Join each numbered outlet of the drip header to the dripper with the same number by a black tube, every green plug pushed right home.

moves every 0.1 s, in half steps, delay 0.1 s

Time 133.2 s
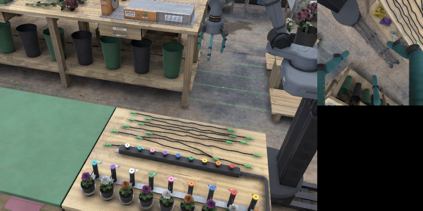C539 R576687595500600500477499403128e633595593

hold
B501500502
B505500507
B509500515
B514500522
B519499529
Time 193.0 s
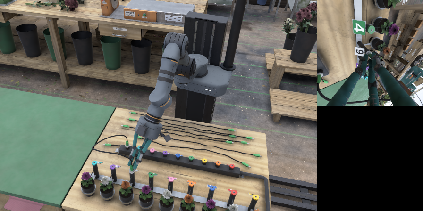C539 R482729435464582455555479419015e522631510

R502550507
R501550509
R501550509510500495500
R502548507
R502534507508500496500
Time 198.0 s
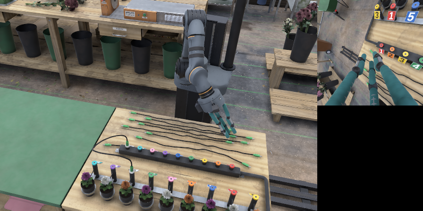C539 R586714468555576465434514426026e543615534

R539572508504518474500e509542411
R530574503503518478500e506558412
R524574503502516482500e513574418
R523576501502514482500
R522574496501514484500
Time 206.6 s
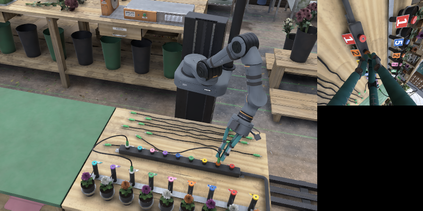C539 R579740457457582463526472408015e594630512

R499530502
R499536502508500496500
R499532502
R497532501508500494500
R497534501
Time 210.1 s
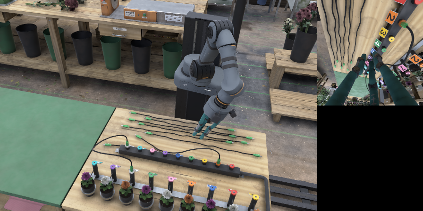C539 R553725478465594505572530437026e568620520

R448502519529476501500
R448504519531476501500
R447506517529478503500
R448508518529478503500
R447510517529478501500
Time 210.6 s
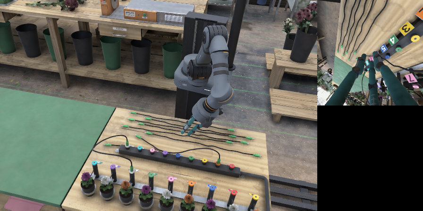C539 R539726483461589522582545464026e562623513

R444510518529476501500
R445512516529476503500
R445514516529478503500
R443518514529478503500
R443520516529478503500
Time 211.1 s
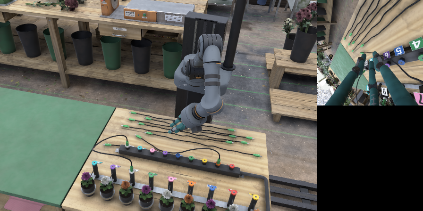C539 R524729488454581536586551496026e556629504

R443522514529476503500
R441522513529476501500
R440526513529478501500
R439532515527478502500
R443540514525478501500
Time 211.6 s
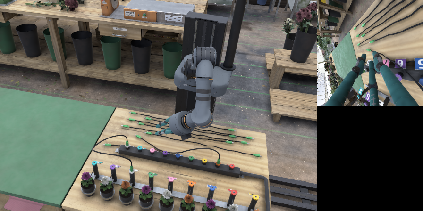C539 R508735492444569546583549528026e550639495

R450548514525480501500
R463550512518484502500
R474546509513488500500
R486534506506492500500
R492524504504496501500
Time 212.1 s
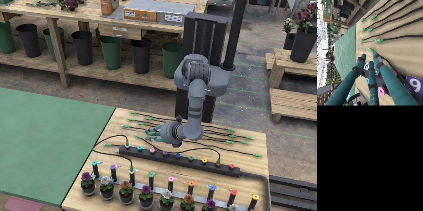C539 R496748495436559550576541550026e545652487

R497514501
hold
hold
hold
R491502508
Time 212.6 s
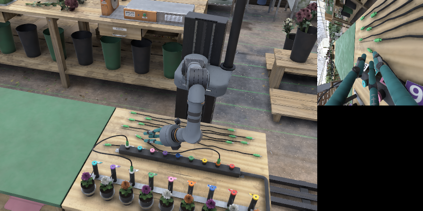C539 R495751496435557549575541552026e545656486

R483506516
R474510523
R468512528
R469512526
R476514522
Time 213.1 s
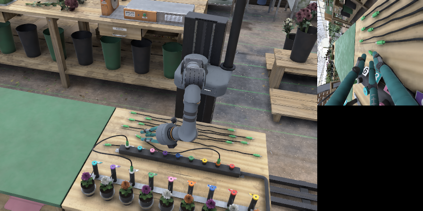C539 R490753501435557549575541552026e540656486

R483516514
R488518511
R489518509
R492516506
R495510503
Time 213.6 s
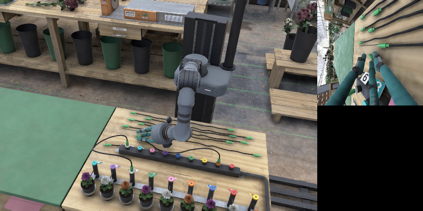C539 R485757505435557549575541552026e536659486

R495508503501500498490
R495508503501500498490
R497508503501500498490
R498506506501500498480
hold
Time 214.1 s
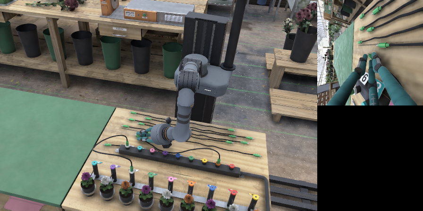C539 R485758504434557549575541552017e535659486

hold
hold
hold
hold
hold
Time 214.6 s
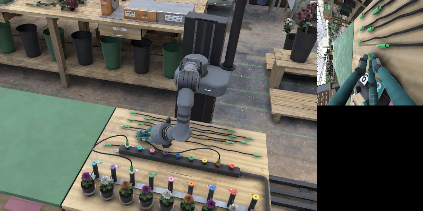C539 R485758505434558549575541552015e535659486

R500490500497500495500
R502474494493502489500
R506454487487502481500
R510440480482502478500
R517430474479506475500
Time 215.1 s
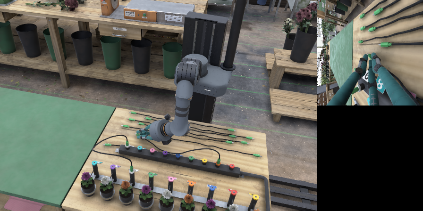C539 R485751503441567544579537549015e533644494

R520426469479508475500
R521428465477510474500
R524430463476512476500
R525430462476514476500
R525432460476514476500
